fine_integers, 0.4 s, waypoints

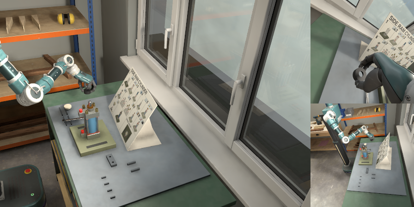R 550 -45 914, 1 1 -100, 95 -32 1, 35, tips 15 21 124, 24 71 126, 6 71 125, -10 42 56, -22 42 51. Base. Camera 176 -1648 1920, 39 74 -56, 90 -43 6
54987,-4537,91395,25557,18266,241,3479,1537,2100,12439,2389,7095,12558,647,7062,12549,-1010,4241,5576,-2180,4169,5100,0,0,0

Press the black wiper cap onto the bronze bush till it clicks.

54265,-8006,96255,22414,22024,137,1982,1622,3518,12160,2282,6341,12342,633,6252,12320,-1030,4249,5564,-2067,3990,5261,-2,-81,-4
